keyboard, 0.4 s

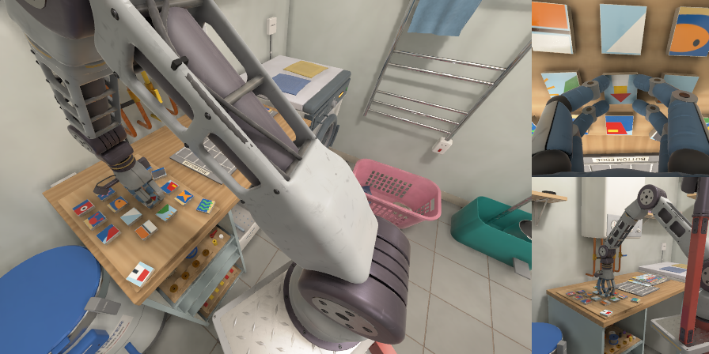R -374 510 363, 0 100 0, -85 0 53, 28, tips 18 -20 147, 18 24 146, -18 24 146, -18 -23 146. Base. Camera 1345, 0 75 66, 100 0 0

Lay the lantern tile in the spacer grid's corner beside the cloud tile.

> d25 r28 w23 x15
